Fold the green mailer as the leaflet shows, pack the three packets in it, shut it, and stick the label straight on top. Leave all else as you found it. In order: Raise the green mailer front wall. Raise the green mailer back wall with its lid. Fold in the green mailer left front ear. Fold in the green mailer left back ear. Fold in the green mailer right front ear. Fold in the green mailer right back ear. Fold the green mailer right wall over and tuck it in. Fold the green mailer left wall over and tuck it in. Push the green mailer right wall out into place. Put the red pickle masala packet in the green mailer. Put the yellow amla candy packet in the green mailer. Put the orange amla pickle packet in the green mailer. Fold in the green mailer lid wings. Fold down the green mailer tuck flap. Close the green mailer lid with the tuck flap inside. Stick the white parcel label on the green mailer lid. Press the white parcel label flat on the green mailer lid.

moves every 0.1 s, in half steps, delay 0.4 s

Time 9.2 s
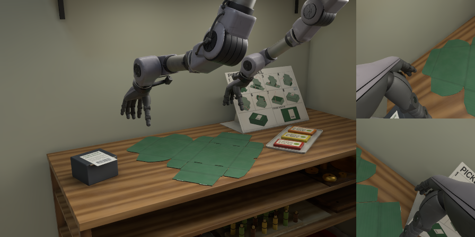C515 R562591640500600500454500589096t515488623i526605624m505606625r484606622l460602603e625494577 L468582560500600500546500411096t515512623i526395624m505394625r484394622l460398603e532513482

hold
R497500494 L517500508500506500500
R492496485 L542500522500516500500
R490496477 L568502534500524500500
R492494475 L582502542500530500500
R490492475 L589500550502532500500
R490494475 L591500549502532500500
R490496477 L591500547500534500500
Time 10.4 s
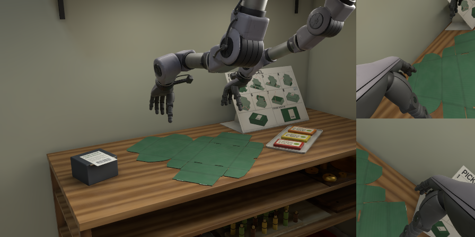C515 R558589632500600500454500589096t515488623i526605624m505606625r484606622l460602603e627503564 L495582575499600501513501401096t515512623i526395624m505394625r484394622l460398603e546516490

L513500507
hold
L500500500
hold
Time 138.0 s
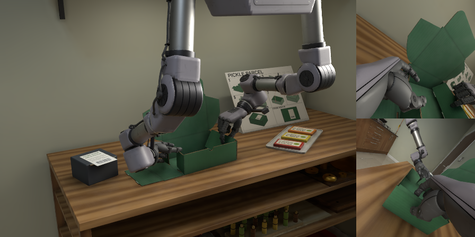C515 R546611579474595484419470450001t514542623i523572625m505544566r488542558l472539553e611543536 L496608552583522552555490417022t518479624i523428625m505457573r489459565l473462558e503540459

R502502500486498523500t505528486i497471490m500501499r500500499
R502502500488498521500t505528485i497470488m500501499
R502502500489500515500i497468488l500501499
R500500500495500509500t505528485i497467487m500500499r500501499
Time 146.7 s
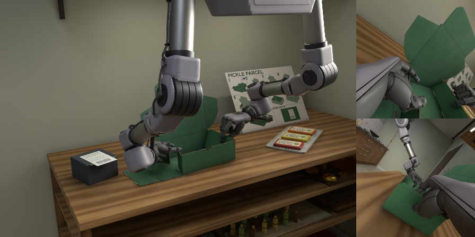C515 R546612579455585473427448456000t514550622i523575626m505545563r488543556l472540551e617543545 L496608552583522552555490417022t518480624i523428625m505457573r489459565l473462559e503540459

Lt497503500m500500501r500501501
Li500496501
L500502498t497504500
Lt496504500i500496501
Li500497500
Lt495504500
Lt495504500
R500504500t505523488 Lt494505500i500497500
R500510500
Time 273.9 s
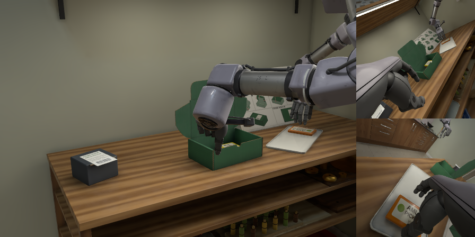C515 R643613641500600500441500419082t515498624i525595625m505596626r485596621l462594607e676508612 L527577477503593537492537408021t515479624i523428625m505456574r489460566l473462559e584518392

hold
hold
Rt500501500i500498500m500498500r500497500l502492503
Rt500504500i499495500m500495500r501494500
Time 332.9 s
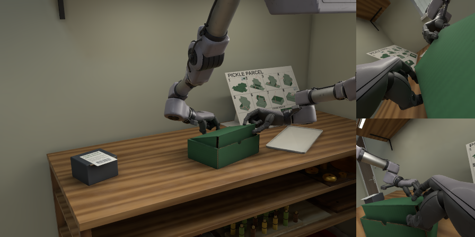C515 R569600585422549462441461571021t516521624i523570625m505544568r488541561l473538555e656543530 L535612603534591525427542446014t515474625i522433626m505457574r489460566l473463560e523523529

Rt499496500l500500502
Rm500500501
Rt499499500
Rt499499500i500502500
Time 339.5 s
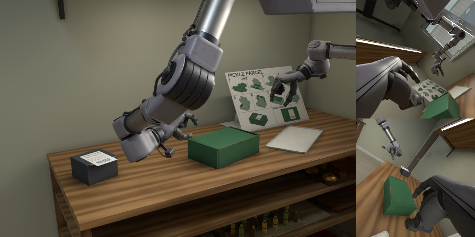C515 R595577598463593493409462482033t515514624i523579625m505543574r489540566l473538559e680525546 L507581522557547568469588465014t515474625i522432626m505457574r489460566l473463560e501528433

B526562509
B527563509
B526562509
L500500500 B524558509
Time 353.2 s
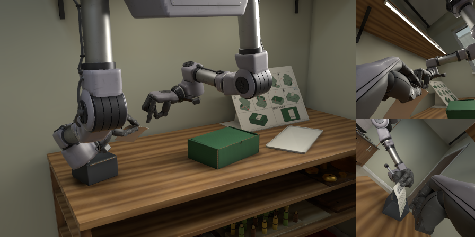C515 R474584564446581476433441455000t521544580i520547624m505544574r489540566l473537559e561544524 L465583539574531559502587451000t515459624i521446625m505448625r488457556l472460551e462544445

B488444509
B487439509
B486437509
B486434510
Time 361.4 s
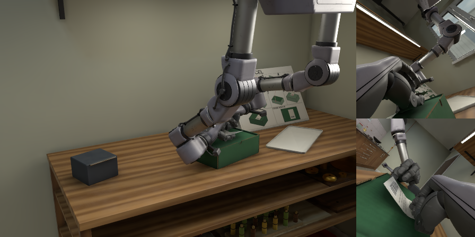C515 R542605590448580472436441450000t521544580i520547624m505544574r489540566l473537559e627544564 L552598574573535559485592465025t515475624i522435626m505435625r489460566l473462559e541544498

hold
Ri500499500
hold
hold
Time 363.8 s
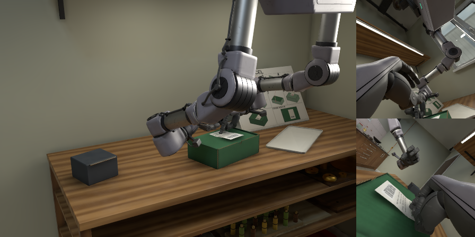C515 R542605590448580472436441450000t521544580i520547624m505544574r489540566l473537559e627544564 L534581549573534560485593465021t515472624i522435626m505435625r489460566l473462560e535539467

R527490465i500501500 L496494474t500511500i501489500m500489500
R523510472 L496494476t500511500i501489500m500489500
R513524485i500501500 L496494476t500512500i501489500m500489500
R504526496i500501500 L494492476t500512500i501489500m500489500
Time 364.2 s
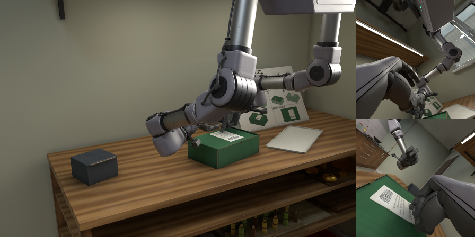C515 R543601589448581472436442450000t521544580i520546624m505544574r489540566l473537559e630544560 L534580546573534559485593465035t515478624i523428626m505428625r489460566l473462560e534538464

R502520500 L496492476t500511500i501489500m500489500
R502512500i500501500 L498494476t500511500i501489500m500489500
L498496478t500511500i501490500m500489500
L497496486t500511499i501491499m500489500
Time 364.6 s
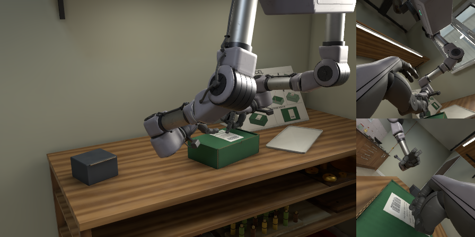C515 R547604584448581472436441450000t521543580i520545624m505544574r489540566l473537559e632544557 L533578541573534559485593465063t515492624i524414626m505414625r489460566l473462560e533536459

Li501494499
R500508500i500501500 Lt500504499
hold
Li500499500
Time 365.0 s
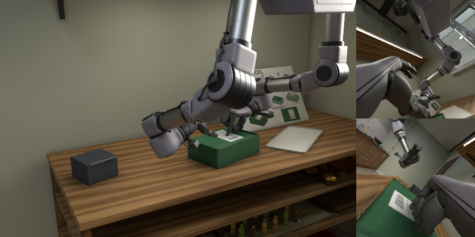C515 R547605584448580472436441450000t521543580i520545624m505544574r489540566l473537559e632544558 L532577536573534559485592465092t515507624i525399626m505400626r489460566l473462560e532534455

Ri500501501
hold
R502504498i500503501
R503488492
R508472483i500500499 L500500498
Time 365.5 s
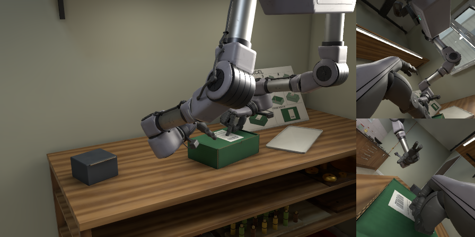C515 R547605584448580472436441450000t521544580i520546624m505544574r489540566l473537559e632544558 L532577536573534559485593465096t515512623i526395624m505394626r489460566l473462560e532534455

R521476470i500499500
R531492463i500498500
R523510472i500499500
R513522485
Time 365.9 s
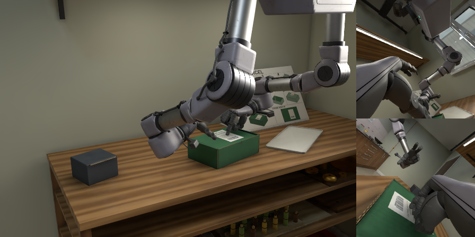C515 R548602583448581472436441450000t521544580i520548625m505544574r489540566l473537559e634544555 L532577536573534559485593465096t515512623i526394624m505394626r489460566l473462560e532534455

R504524496
R502520500
R500512500
hold
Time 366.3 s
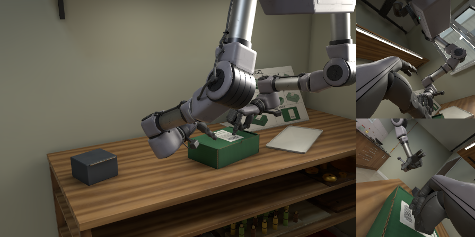C515 R553603577448581472436441450000t521544580i520547625m505544574r489540566l473537559e637543550 L532577535573534559485593465096t515512623i526394624m505394626r489460566l473462560e532534455

R500506500
hold
Ri500498499
Ri500497499
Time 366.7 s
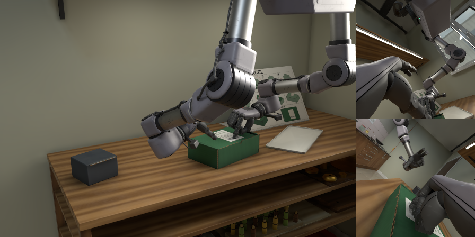C515 R554605577448580472436441450000t521544580i521549625m505544574r489540566l473537559e637543551 L532577536573534559485593465096t515512623i526394624m505394626r489460566l473462560e532534455

hold
Ri500498499
R498506498i500496499
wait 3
R500486500
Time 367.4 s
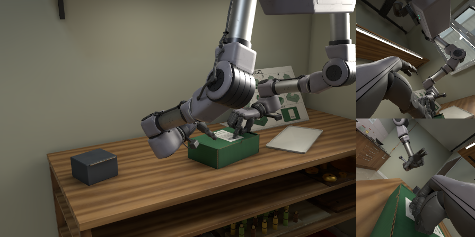C515 R553605577448580472436441450000t521544580i520548625m505544574r489540566l473537559e637543551 L532577536573534559485593465096t515512623i526394624m505394626r489460566l473462560e532534455

R502464500i500496499
R514452501i500499500
R533450505i500501500
R557452513i500502501
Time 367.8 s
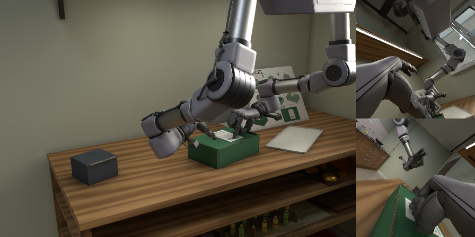C515 R553604577448581472436441450000t521544580i520546624m505544574r489540566l473537559e638543551 L532577536573534559485593465096t515512623i526394624m505394626r489460566l473462560e532534455

R576452517
R588448518
R588450516
R586450516
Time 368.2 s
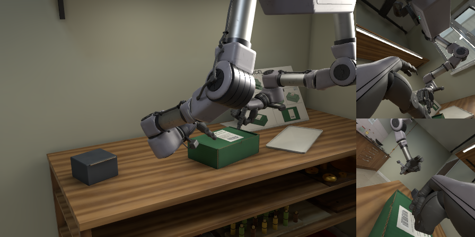C515 R560594578448581472436442450000t521544580i520546624m505544574r489540566l473537559e646541548 L532577535573534559485593465096t515512623i526394624m505394626r489460566l473462560e532534455

R580452516
R566462514
R547472510
R522486504
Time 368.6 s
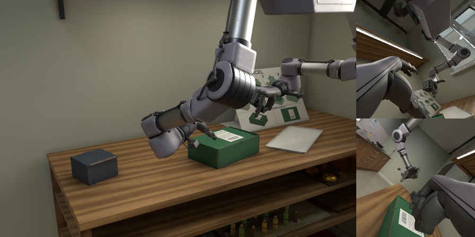C515 R579583582448581472436442450000t521544580i520547625m505544574r489540566l473537559e672533557 L532577535573534559485593465096t515512623i526394624m505394626r489460566l473462560e532534455

R508496501
hold
hold
hold
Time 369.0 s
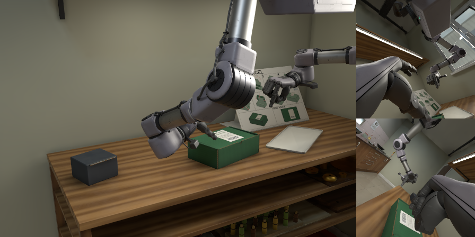C515 R589576584448581472436442450000t521544580i520547625m505544574r489540566l473537559e688523568 L532577536573534559485593465096t515512623i526394624m505394626r489460566l473462560e532534455

Rt500500508i501509503m500500504r500500501
Rt498492529i502525505m500501520r500498513l500498506
Rt495468543i504544503m500528544r500507537l500501527
Rt495449533i504542499m500554544r497544553l496525546
Rt497455514i503533495m500552527r495561541l489556539
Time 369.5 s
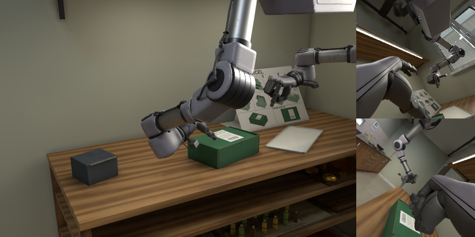C515 R589576584448581472436441450000t521544582i521549625m505544575r489540566l473537559e689523568 L532577536573534559485593465096t515512623i526394624m505394626r489460566l473462560e532534455

Rt499472499m500535507r496551517l488558517
Rm500517500
Rt499495499r499513498l497516494
Rl498507496
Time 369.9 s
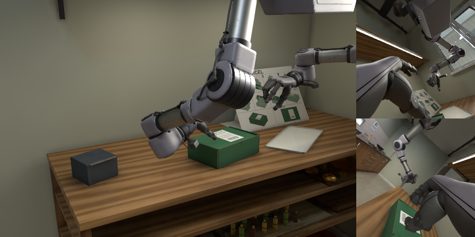C515 R589576584448581472436441450079t516499625i525597627m505590625r487576622l469561607e689523568 L532577536573534559485593465096t515512623i526394624m505394626r489460566l473462560e532534455

hold
hold
hold
hold
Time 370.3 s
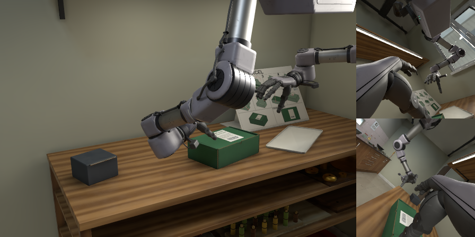C515 R589576584448581472436441450096t515487623i526605625m505606625r484605622l461599605e689523568 L532577536573534559485593465096t515512623i526394624m505394626r489460566l473462560e532534455

hold
hold
hold
hold
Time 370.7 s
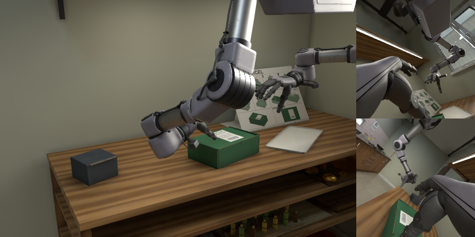C515 R589576584448581472436441450096t515488623i526605625m505606625r484606622l461599605e689523568 L532577536573534559485593465096t515512623i526394624m505394626r489460566l473462560e532534455

hold
hold
hold
hold
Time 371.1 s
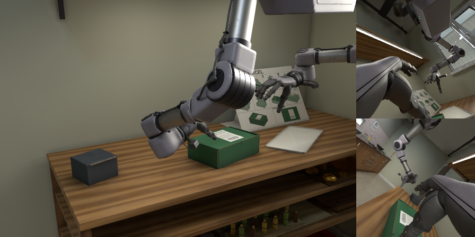C515 R589576584448581472436441450096t515488623i526605625m505606625r484606622l461599605e689523568 L532577536573534559485593465096t515512623i526394624m505394626r489460566l473462560e532534455

done
